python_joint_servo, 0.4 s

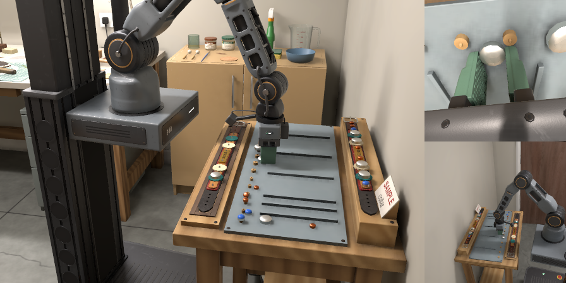R joints 5 37 117 0 26 -18, 455 -37 13, 0 0 -100, -21 98 0, 24. Torso joints 526. Base. Camera 654 -1089 528, -29 87 -41, 95 32 -1
arm.servo_j([0.096, 0.650, 2.042, 0.009, 0.448, -0.317])
arm.gripper.move(0.024)
torso.move(0.526)
base.move(0.000, 0.000, 0.000)

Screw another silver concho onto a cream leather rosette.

arm.servo_j([0.118, 0.561, 2.084, 0.008, 0.494, -0.489])
arm.gripper.move(0.013)
